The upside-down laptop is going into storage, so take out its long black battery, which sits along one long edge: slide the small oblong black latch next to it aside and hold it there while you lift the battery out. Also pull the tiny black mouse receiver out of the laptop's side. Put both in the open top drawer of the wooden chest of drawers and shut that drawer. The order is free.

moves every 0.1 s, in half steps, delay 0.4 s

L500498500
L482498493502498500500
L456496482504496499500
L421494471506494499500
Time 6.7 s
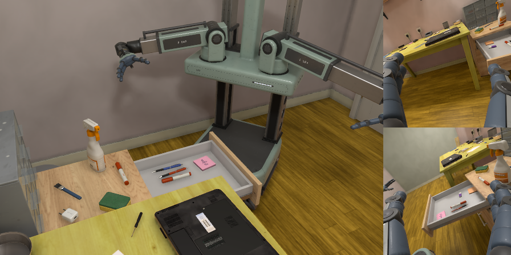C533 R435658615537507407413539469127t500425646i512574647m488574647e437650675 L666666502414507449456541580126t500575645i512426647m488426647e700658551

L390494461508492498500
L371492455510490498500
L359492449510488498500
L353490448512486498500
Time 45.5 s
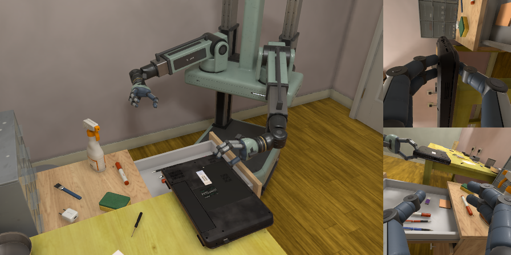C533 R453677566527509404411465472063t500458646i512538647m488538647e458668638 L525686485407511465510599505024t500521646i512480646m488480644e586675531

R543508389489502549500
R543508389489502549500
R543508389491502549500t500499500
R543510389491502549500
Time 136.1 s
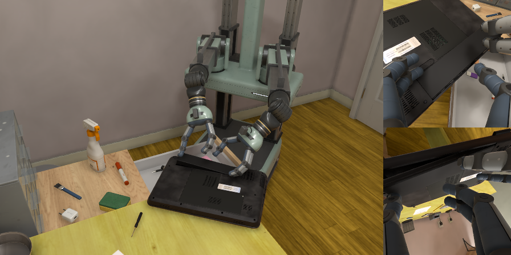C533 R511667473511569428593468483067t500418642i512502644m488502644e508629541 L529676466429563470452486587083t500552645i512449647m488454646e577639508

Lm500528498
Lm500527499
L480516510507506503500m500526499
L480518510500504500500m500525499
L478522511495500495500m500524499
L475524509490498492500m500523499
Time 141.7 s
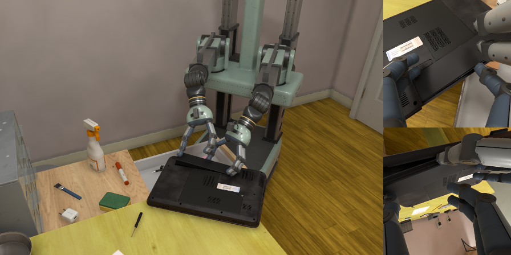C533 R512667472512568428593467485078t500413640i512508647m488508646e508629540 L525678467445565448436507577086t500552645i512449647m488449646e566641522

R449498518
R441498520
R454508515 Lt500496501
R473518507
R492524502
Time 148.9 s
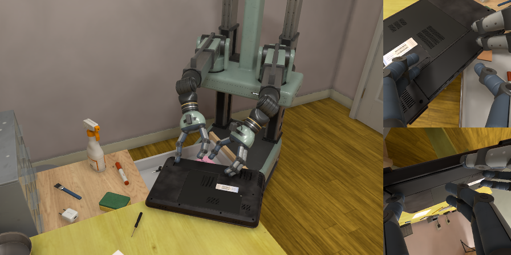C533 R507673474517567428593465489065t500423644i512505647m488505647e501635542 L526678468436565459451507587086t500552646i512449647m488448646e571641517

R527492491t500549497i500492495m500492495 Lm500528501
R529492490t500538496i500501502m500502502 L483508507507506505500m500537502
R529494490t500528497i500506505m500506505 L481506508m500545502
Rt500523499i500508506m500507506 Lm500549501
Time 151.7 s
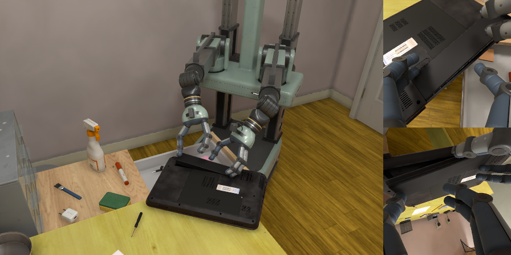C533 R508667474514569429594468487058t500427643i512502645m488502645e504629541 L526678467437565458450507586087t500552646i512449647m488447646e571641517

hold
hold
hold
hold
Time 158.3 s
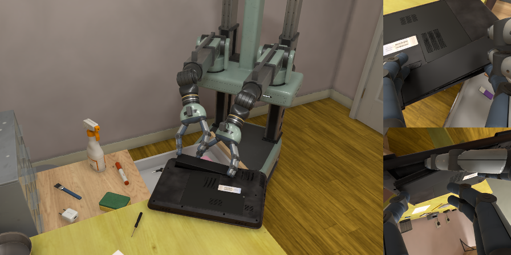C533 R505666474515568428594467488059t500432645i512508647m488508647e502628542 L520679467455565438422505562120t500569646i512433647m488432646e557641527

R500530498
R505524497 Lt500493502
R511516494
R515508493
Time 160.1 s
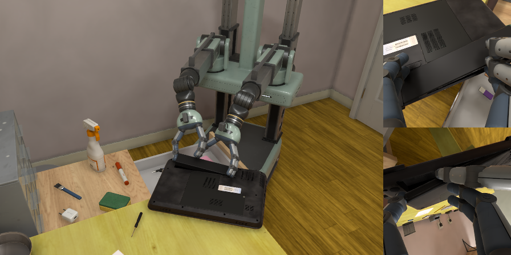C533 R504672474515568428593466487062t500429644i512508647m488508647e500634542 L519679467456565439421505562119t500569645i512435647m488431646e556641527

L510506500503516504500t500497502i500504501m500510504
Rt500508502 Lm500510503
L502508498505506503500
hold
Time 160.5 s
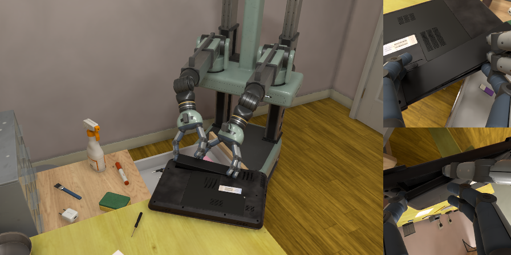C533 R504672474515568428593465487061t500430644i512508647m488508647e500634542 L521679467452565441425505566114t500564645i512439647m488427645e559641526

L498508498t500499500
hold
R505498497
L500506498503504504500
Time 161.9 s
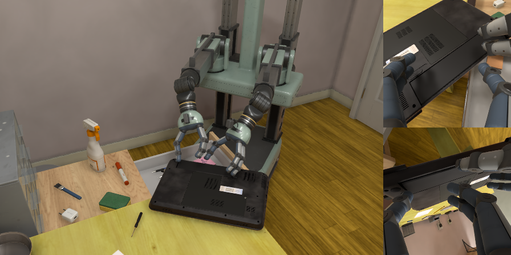C533 R505672473516568428593465487054t500437646i512508647m488508647e500634542 L524676467441561447443515581100t500559647i512444648m488438648e567641523

L479502496502562512500t500495500i500505500m500511500
L483502495502564512500t500495500m500505500
L485504497502546510500t500497500i500502500
L488508500501526506500t500485499i500515499m500514499
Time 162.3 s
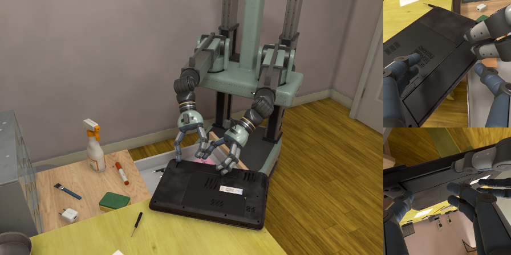C533 R504672474516568428593465487054t500438646i512508647m488508647e500634542 L519676467431556455457519589084t500551646i512453647m488447647e568643519

L490508502t500499500i500501500m500502500
Lt500492499i500506499m500508499
Lt500505500i500493500m500496500
Li500495500
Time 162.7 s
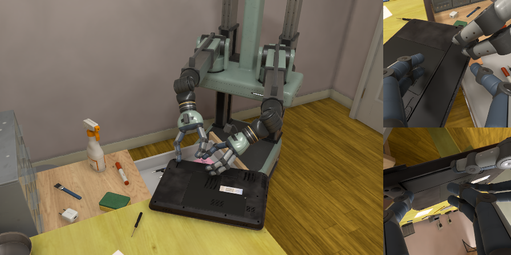C533 R504672474516568428593465487053t500438646i512508647m488508647e500634542 L515677467418553478484516597072t500546646i512457647m488456647e572646503

hold
hold
R500496500 L508490498
R502492500 L516484497502498500500m500499500
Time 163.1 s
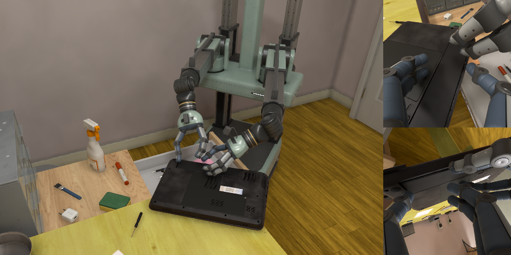C533 R504672474516568428593465487053t500438646i512508647m488508647e500634542 L514678467416551484491515598058t500538645i512463646m488462646e571647501

R502488500498500498500 L529478494506492499500
R504486499 L541474492512484498500
R504486499496498499500 L553474489520474496500
R504486499496498499500 L562474485525466495500
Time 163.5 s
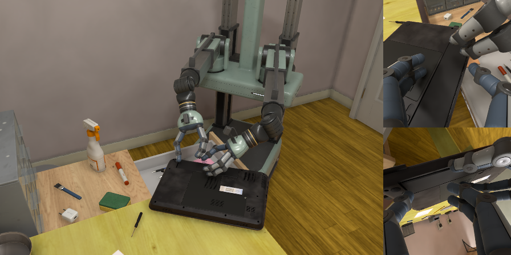C533 R504672473516568428593465487053t500438646i512508647m488508647e500634542 L514678467416551484491515598067t500543645i512458646m488459646e571647501

R504486499 L568476484532460496500
R504486499497498496500 L568478484534458495500
R504486499 L562480485530460496500
R504488499498500498500 L553484487525466495500
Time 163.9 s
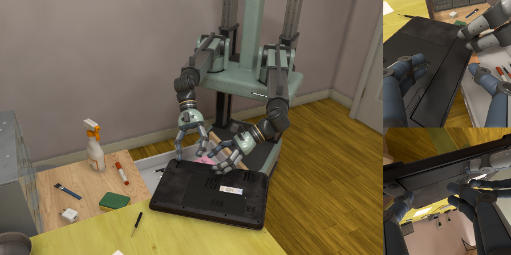C533 R505671473516566427593464488053t500438646i512508647m488508647e500633542 L521674466418554480482508598067t500543645i512458646m488458646e576643502

L537492493518476496500
R502494500498500500500 L522496496510486498500
hold
L504498499502496500500
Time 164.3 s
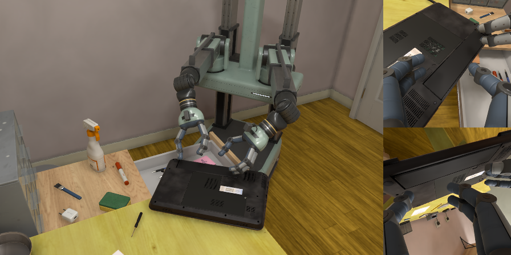C533 R506669473518565426592463490053t500438646i512508647m488508647e500632542 L532671463425560473460492591067t500543645i512458646m488458646e582637504

hold
hold
hold
hold
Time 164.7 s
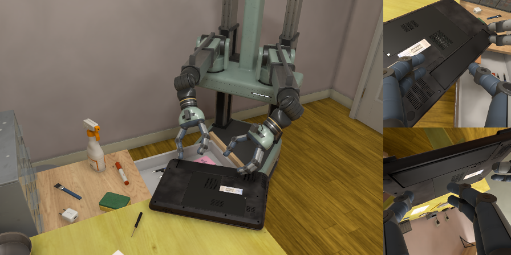C533 R506668473518565426592463490053t500438646i512508647m488508647e500632542 L536671462428563470453487587067t500543645i512458646m488458646e584635505

hold
hold
R499496504
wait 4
R500502500t500519499i500532500m500532500
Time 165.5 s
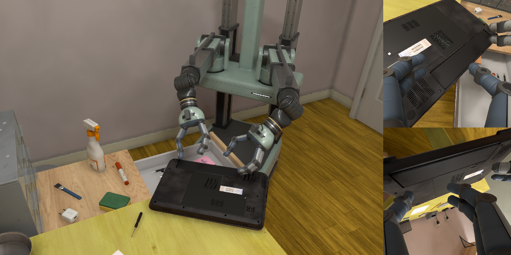C533 R506668473518565426592463490053t500438646i512508647m488508647e500632542 L536671462428563470452487587067t500543645i512458646m488458646e584635505

R500504500t500507499i500544500m500544500
Rt500492499i500549501m500549501
R500502502t500479500i500541499m500542499
R500500502i500526499m500526499
Ri500517498m500517498
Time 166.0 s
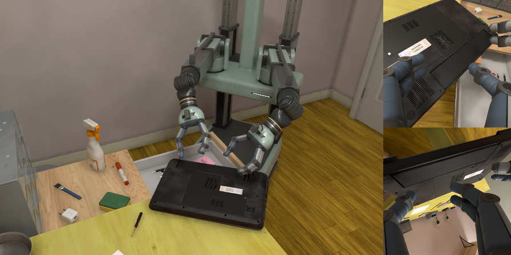C533 R506668473518565426592463490058t500446646i512520648m488520648e500632543 L536671462428563470452487587067t500543645i512458646m488458646e584635505

Rt500494499
hold
Rt500498500
hold
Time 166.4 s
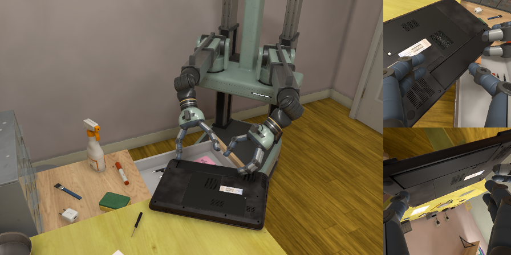C533 R506669473518564426592463490123t500429646i512568648m488568648e500632543 L536671462428563470452487587067t500543645i512458646m488458646e584635505

Ri500495500m500495500
Ri500481505m500482505
Ri500470506m500470506
Ri500470505m500470505
Ri500470502m500470502
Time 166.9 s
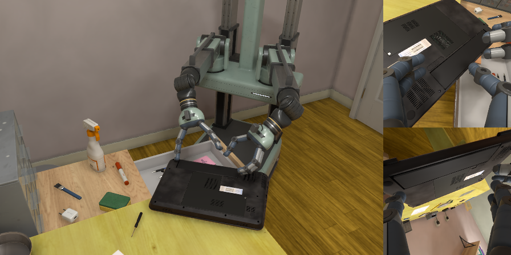C533 R506669473518565426592463490127t500425645i512574647m488574647e500633543 L536671462428563470452487587067t500543645i512458646m488458646e584635505

Ri500470498m500470498
Ri500471496m500470496
Ri500476494m500475494
hold
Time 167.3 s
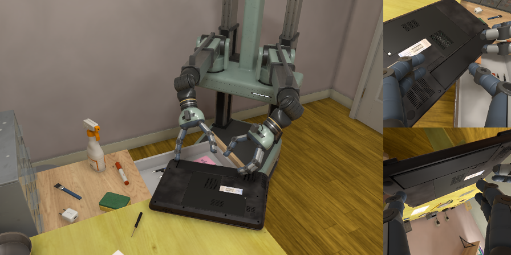C533 R506669473518565426592463490112t500425646i512554652m488554652e500633543 L536671462428563470452487587067t500543645i512458646m488458646e584635505

Ri500492497
hold
hold
R500502500 L495500505502500500500t500507500i500493500m500493500
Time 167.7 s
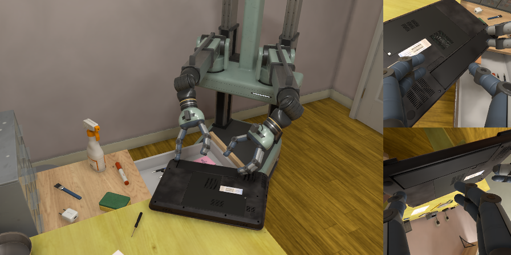C533 R506669473518565426592463490074t500425646i512516649m488515650e500633543 L536671462428563470452487587067t500543645i512458646m488458646e584635505

R500508498500498500500 L490504510504502501500t500509500i500491500m500491500
R500514498 L486508513
R498516498 L484508513505500503500m500495500
R498518500 L486510511505500503500t500502500
R500516500 L487512509
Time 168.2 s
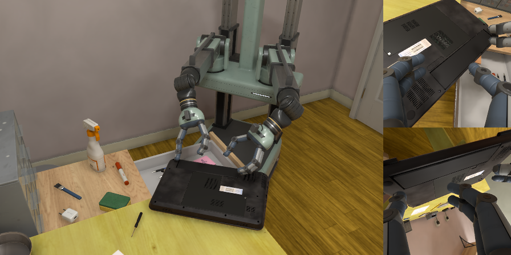C533 R506669473518565426592463490066t500425646i512508647m488508647e500633543 L536671462428563470452486587069t500544645i512457646m488457646e584635505

R504512499 L491516506
R508512498 L491518504502500500500
R512512498 L489516504
R516510497 L485512505
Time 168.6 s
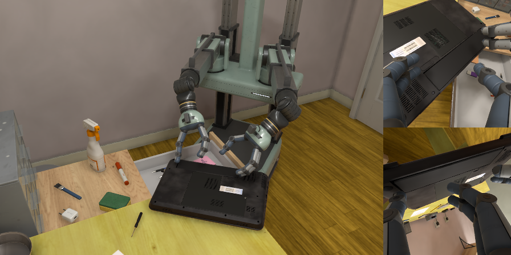C533 R506672473519565426592463491066t500425646i512508647m488508647e500635542 L534673464427563472452484586085t500551645i512450646m488449646e582637505

R517510494 L479514506
R517510494t500502501 L475514509
L473514509m500501501
L469514510
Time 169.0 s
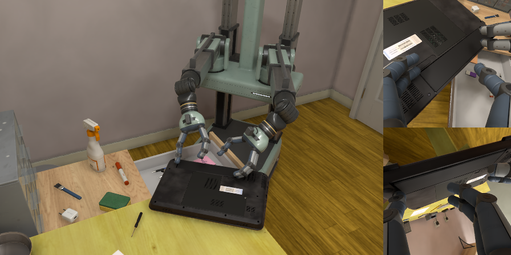C533 R506672472517564426593464491067t500424645i512508647m488508647e501636542 L532675464427563472452483586086t500552645i512450646m488449646e581639506

L467516511m500504502
L469518510m500506502
L473518507m500509502
R504508497 L476518505m500512502
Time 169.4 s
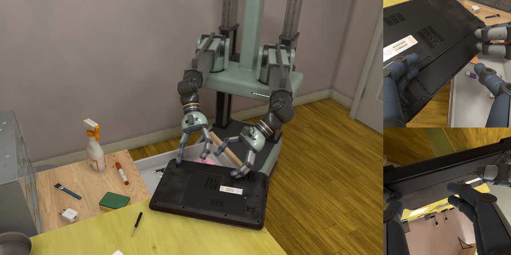C533 R508672472517565426593465491070t500421644i512508647m488508647e503636542 L530675466428563471452484586087t500552645i512450646m488446645e579639507

Lm500515503
Lm500517503
Lm500520503
Lm500522503
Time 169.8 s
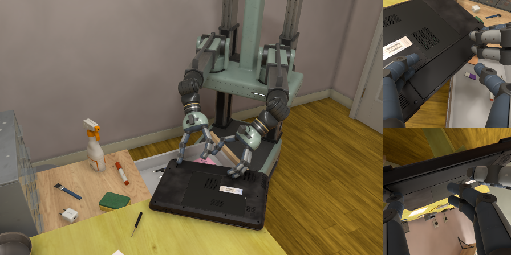C533 R509672472517565426593465491071t500421644i512508647m488508647e503636541 L527675467429563470450486586090t500552645i512450646m488440645e576639510

R504510497t500509502i500496500m500496500 Lm500524503
R507510496 Lm500525503
R509506496t500507502 Lm500526503
R513502495t500514506i500494497m500494497 Lm500527503
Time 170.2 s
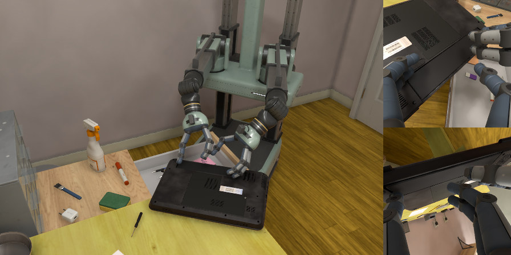C533 R509672472517565426593465491071t500421644i512508647m488508647e503636541 L527676467430564469450486585090t500552645i512450646m488439645e575639510

R515500495t500531509i500485491m500485491 L482516504m500528503
Rt500549509i500477485m500476485 Lm500529502
R515498495t500554507i500479485m500478485 L482518504m500530502
R521494494t500552506i500488492m500487491 L484518503m500532501
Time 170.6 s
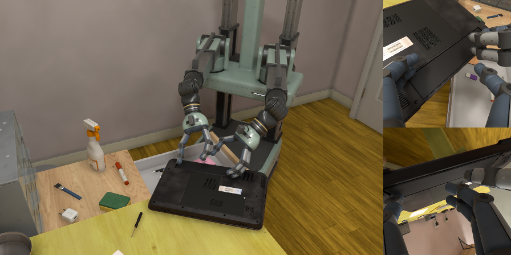C533 R509673472517565426593465490067t500421643i512505647m488505647e503636541 L527676467429564469450486585089t500552645i512450646m488442645e575639510

R529492492t500549504i500497499m500497498 L486518503m500533501
R533492489t500545503i500502503m500502503 L485518505m500537500
R531494490i500502502 L483518507m500539500
Rt500543502i500501501m500502502 Lm500541499
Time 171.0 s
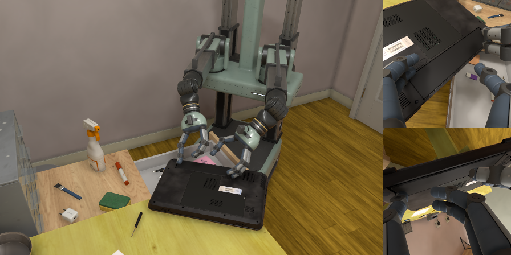C533 R507673472515566426593466489035t500431647i512483632m488482633e503636542 L527676467430564468449487585090t500552645i512450646m488441646e575639510

Rm500500499 L483516507m500543498
R529498490i500499500 Lm500544497
Lm500546496
Rm500500501 Lm500546496
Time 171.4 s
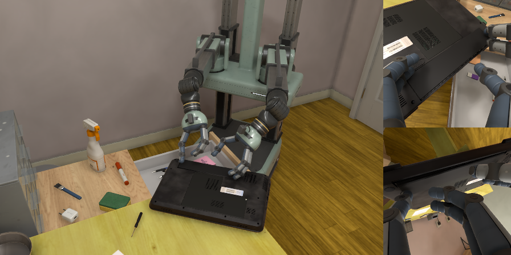C533 R508672472514566426593466488031t500435648i512483634m488482634e504635542 L528676466430564468449488585090t500552645i512450646m488439646e576639510

R531500490 Lm500547495
Rt500540502i500501500m500502501 Lm500548495
R531498490t500532503i500505503m500505503 L480516512m500549494
R531494490t500523503i500509505m500508505
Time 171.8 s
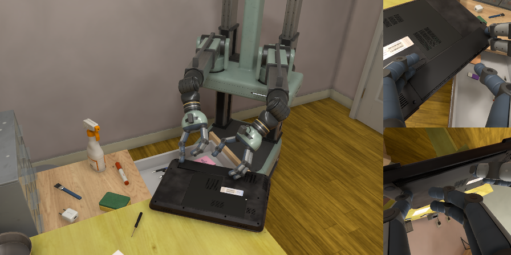C533 R507672472514566426593466488030t500435649i512482634m488482633e504634542 L528676466430564468450488585089t500552645i512450646m488441646e577639509

R531492490t500515503i500512507m500511507
R529492490497494495500t500511503i500512507m500511507
R525490491497494496500t500510503i500509505m500509505
R519490494t500510504i500506503m500507503
R517486495500496498500t500511504i500504502
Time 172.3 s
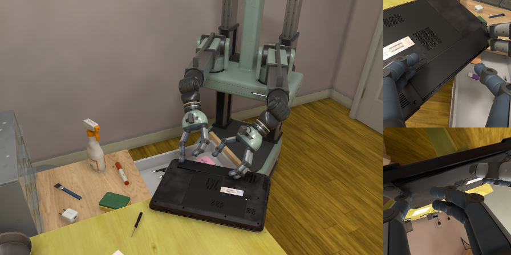C533 R508672472514566426593466488036t500433648i512486636m488486636e504634542 L528676465430563468450488586089t500552645i512450646m488442646e577639509

R517486495500496498500t500513505i500503501m500503501
R517484495t500515506i500503501m500502501
R517484495498496498500t500515506m500502501
R518484496498496498500 Lm500537495
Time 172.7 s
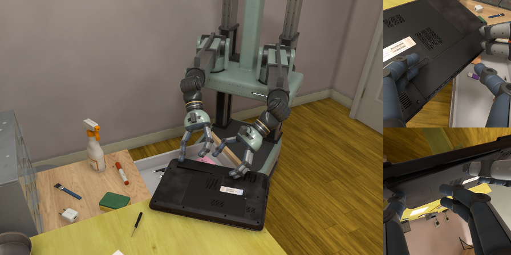C533 R510670472515566426593466489057t500423644i512497642m488497642e505633541 L529676465430563468450487586087t500552645i512450646m488447646e577639509

R518484496i500501501
R517484494498496498500t500514506i500502501m500503501 Lm500536496
R515486495i500502501
Rt500514506m500502501 Lm500535497
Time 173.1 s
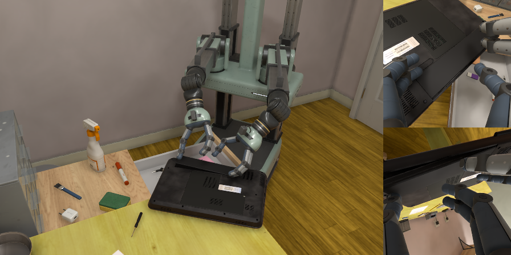C533 R510669472514566427594467489065t500418642i512500644m488500643e505631541 L528676466429563469450487586084t500552645i512450646m488452646e577639509

R513496495500498498500 Lm500534497
hold
Lm500533497
hold
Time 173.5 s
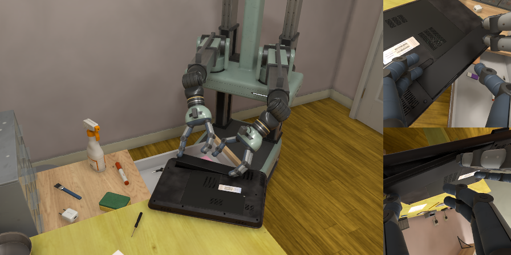C533 R511666472514566426594468489068t500417641i512502644m488501644e506629541 L528676466429563469450487586084t500552645i512450646m488453646e577639509

Lm500532498
Lm500531498
hold
Lm500530498
